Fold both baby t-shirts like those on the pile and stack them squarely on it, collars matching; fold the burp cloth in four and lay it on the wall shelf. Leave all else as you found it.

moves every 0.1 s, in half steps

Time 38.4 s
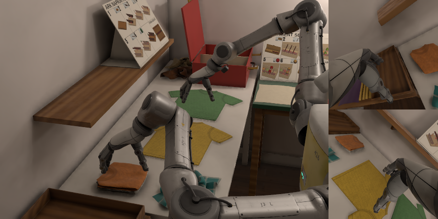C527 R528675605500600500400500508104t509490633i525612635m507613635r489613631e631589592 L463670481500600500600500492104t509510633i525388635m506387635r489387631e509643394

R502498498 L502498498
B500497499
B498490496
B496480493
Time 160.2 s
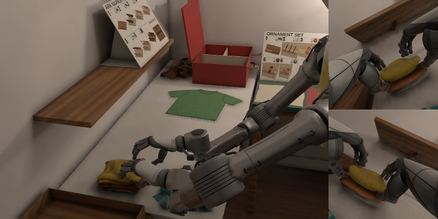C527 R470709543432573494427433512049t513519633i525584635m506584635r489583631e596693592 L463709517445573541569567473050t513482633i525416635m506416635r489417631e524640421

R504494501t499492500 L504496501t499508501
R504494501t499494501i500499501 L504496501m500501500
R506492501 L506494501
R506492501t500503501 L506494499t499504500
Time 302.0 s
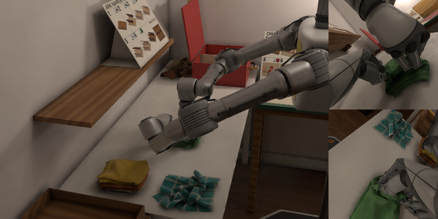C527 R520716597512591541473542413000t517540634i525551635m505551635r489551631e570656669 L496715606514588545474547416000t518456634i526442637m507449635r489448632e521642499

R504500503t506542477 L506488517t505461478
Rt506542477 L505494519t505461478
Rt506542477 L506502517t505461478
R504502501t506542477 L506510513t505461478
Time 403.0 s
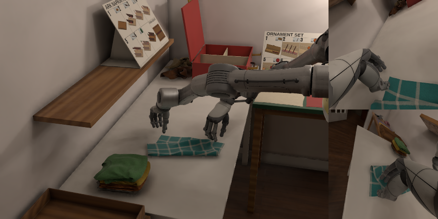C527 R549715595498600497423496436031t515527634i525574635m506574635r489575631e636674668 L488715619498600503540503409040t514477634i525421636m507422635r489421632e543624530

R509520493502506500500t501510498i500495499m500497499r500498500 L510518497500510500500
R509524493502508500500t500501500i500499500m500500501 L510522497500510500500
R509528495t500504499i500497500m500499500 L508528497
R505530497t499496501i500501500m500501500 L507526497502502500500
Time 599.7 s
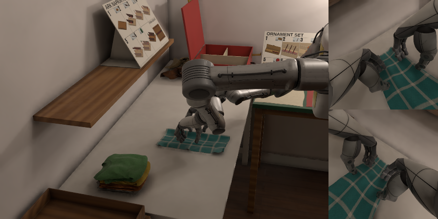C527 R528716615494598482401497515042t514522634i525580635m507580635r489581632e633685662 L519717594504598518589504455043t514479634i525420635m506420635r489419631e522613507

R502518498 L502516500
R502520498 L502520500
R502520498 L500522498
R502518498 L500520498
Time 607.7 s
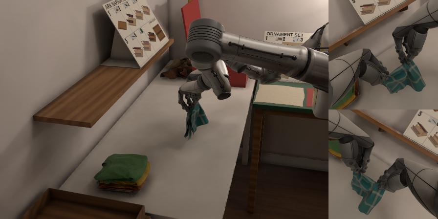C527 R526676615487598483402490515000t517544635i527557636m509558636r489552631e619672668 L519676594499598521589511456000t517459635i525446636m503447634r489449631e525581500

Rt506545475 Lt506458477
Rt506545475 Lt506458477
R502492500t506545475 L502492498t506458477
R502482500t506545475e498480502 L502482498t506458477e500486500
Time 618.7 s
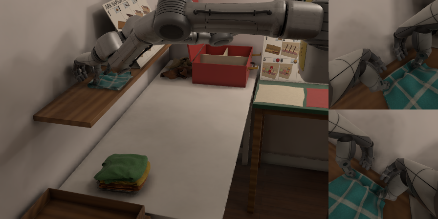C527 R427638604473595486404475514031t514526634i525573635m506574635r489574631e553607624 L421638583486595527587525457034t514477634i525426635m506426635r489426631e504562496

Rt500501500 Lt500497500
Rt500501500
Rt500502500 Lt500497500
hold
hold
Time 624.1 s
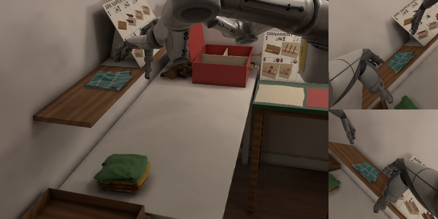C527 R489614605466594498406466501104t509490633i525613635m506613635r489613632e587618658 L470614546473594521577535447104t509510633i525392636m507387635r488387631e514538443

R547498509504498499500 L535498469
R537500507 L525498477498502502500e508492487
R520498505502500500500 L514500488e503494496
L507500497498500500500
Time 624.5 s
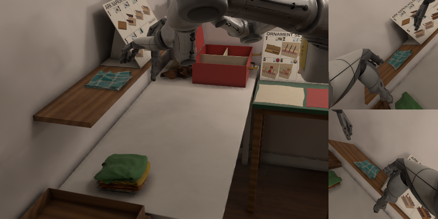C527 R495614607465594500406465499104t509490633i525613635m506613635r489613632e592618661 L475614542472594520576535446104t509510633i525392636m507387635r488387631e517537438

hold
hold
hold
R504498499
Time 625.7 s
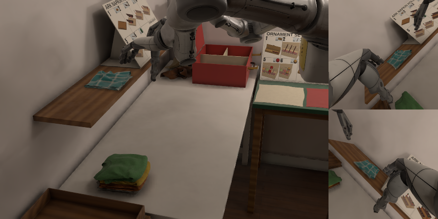C527 R495614607465594500406465499104t509490633i525613635m506613635r489613632e592618661 L475614542472594520577534446104t509510633i525392636m507387635r488387631e517536439

done
